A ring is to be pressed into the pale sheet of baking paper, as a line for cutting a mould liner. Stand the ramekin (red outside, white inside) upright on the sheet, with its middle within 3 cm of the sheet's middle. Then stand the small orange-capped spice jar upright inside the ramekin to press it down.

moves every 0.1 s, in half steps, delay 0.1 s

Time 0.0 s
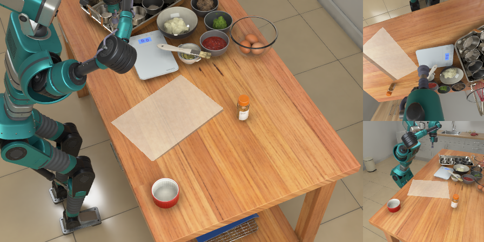C552 R433824607500600500460500592040e443796540

hold
R502502493500502500500
R507508481500504500500
R513514463500508500500
R517520443500512500500
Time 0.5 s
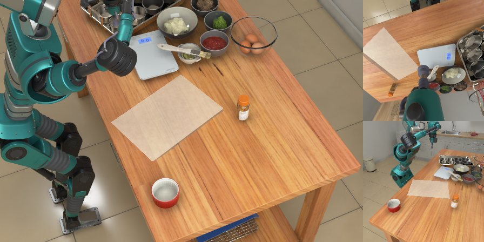C552 R435826603500600500463500593040e443798535

R523528425500516500500
R528532413500520500500e485538412
R531534407498522501500e478542410
R530534406498522501500e475550416
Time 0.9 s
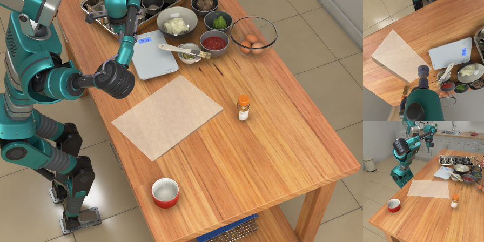C552 R440833585500600500477500597040e441806517

R531534407500520500500e469554418
R531534407499520498500
R530534406499522498500
R528536407498522501500
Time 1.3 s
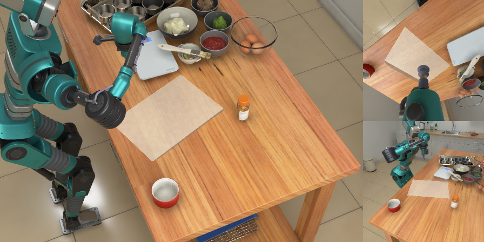C552 R447840564500600501493499600040e433819500

R530536406498522501500
R531534407499520498500
R524528421499518498500
R519520442497514500500
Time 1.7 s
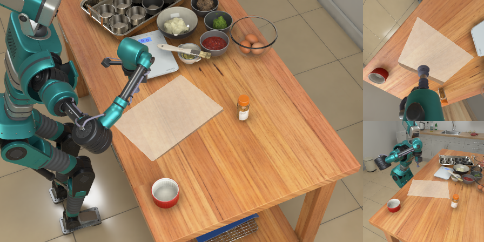C552 R453847546500600501507499600040e425829490

R516516457498510501500
R514514464500508500500
R513516460499510498500
R519522439499514498500
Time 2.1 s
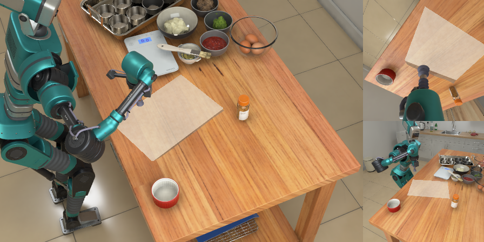C552 R457851535500600500516500599040e418836485

R528530418500518500500
R531534407500520500500
R530534406499522498500
R530534406499522498500
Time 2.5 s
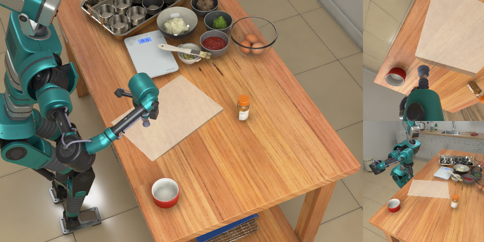C552 R463858516500600501530500595040e410843482

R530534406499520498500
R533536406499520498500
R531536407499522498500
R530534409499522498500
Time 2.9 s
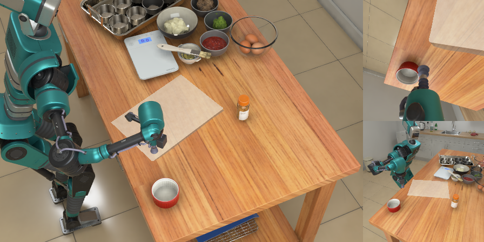C552 R470866495500600501545500589040e406844480

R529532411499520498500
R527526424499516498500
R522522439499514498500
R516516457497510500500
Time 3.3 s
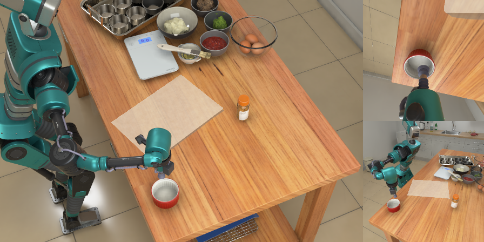C552 R475873478500600501557500582040e407843481

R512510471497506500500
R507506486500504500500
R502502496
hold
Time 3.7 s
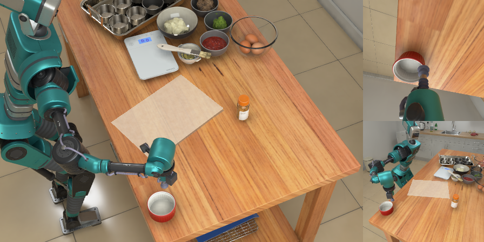C552 R477874474499600500559500580040e409842481

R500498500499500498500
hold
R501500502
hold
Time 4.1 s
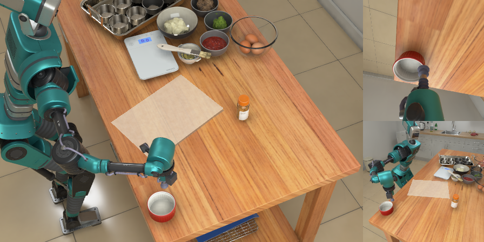C552 R477874474500600500559500580040e408842481

hold
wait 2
R499500493
R497500484
R492500472
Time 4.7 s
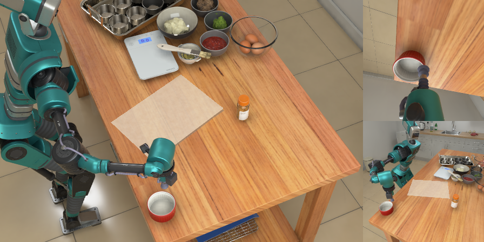C552 R477874473500600500559500580040e408842481

R490500461
R490500458
R492500462
R493498474
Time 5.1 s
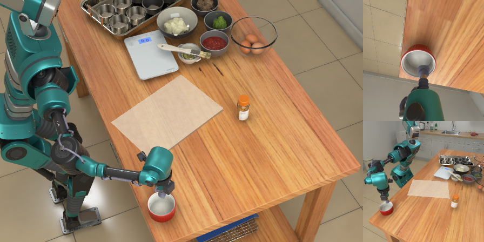C552 R475874464500600500559500580040e408842481

R497500484
R499500493
hold
hold
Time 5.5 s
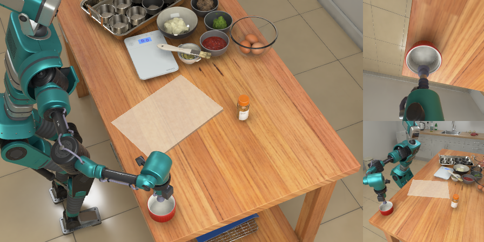C552 R474874462500600500559500580040e408842481

R500508500500500500460
R500520500
R499534498
R500544500
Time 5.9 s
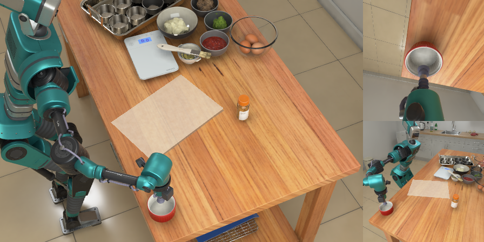C552 R474878462500600500559500580000e407842481

R500546500
R502544499
R502538499
R500530500
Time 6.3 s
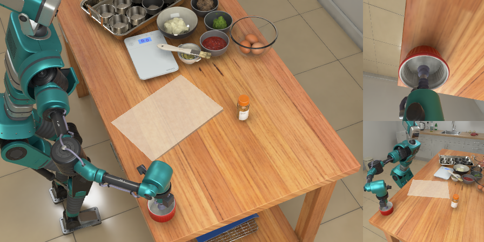C552 R474888462500600500559500580000e407843481

R500522500
R500516500
hold
hold
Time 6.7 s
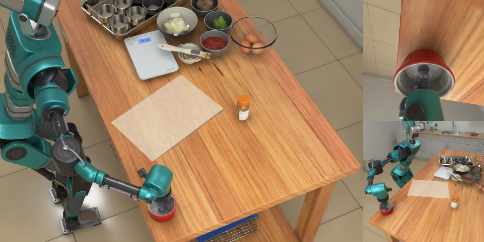C552 R474891462500600500559500580000e407843481

R500498500
R500492500e501508502
R501478504
R499466508
R500460516
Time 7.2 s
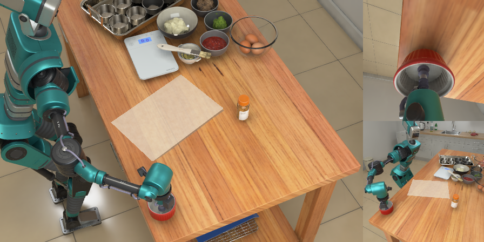C552 R474887463500600500559500581000e406844480

R501460523
R501470523
R502480517
R499490508
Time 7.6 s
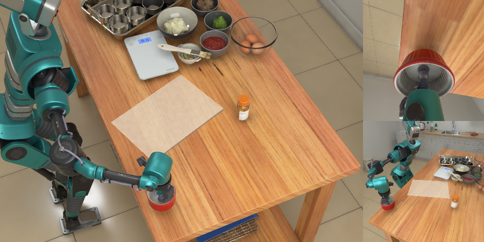C552 R475880467500600500559500580000e406843480

R500496503
hold
hold
R500500513
R502500530
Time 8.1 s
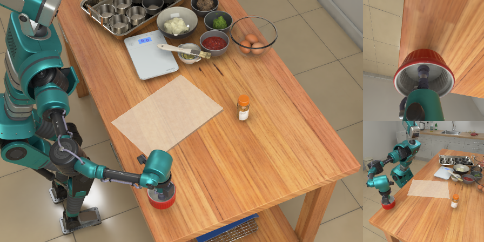C552 R475880468500600500559500580000e406843480

R503498553
R504498573
R504500591
R506500603
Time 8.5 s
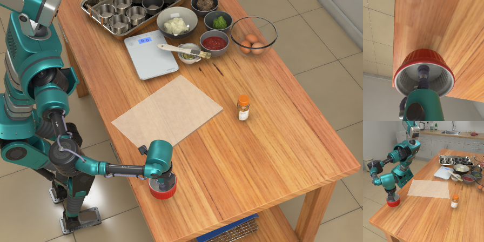C552 R475880479500600499559500580000e406843480

R507500607e519498507
R506500608e526496512
R506500608e533490514
R507500610
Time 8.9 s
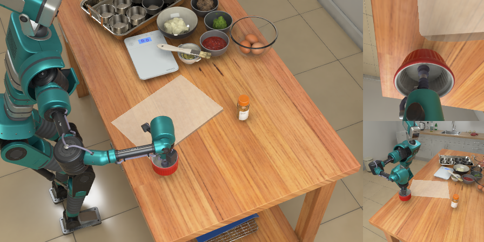C552 R476880504500600499559500580000e412842482

R507500610
R506500608
R506500608
R506500605
